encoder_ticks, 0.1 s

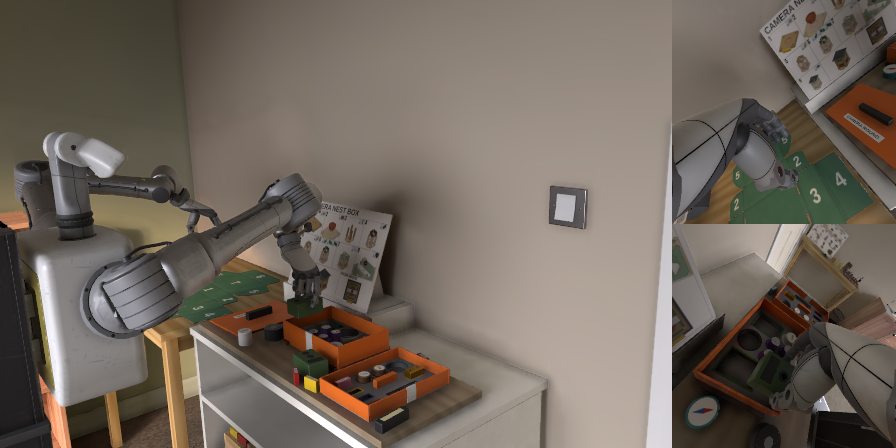R joints 108 12 -103 54 -72 99 -32, 616 74 141, -1 14 -99, -3 -99 -14, 32, tips 13 17 134, 17 82 135, 7 49 68, -11 47 60. L joints 42 111 -44 119 89 -46 30, 549 522 236, 0 0 -100, -100 7 0, 54, tips 13 -16 134, 25 -86 135, 6 -86 135, -11 -87 131. Torso joints 627. Base. Camera -212 -1167 665, 59 78 -21, 79 -61 -4
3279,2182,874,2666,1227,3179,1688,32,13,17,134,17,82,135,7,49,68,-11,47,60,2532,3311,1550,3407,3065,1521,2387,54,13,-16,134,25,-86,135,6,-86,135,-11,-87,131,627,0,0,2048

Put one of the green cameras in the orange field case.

3246,2138,851,2513,1200,3175,1571,17,15,45,128,20,55,128,7,49,68,-11,47,60,2531,3312,1550,3407,3066,1522,2387,54,13,-15,133,25,-86,135,6,-86,135,-11,-87,131,627,0,0,2048
